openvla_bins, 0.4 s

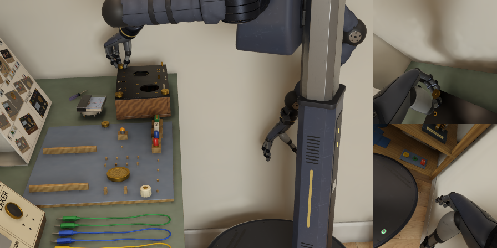R 357 115 2306, 35 89 31, -88 19 44, 96, tips 15 -12 123, 21 106 124, 4 106 125, -13 107 122, -28 104 102. L -225 -207 2155, 4 90 44, 79 24 -56, 16, tips 15 -32 124, 24 -62 126, 6 -63 125, -10 -40 63, -21 -39 57. Base. Camera 1658, -4 -90 -44

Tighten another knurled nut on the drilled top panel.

128 128 128 128 128 128 255 128 128 128 128 128 128 128 128 128 128 128 128 128 128 128 129 128 128 131 208 165 1 128 126 128 128 129 127 128 130 128 128 128 124 128 127 125 128 128 128
